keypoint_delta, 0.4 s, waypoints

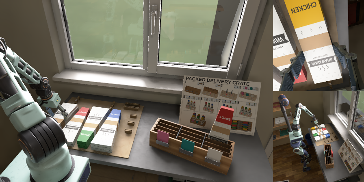R -466 781 924, 5 97 25, -98 0 21, 77. Base. Camera 846, 0 55 84, 100 1 0

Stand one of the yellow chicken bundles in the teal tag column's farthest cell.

R500494500495500501505500499 B499500500
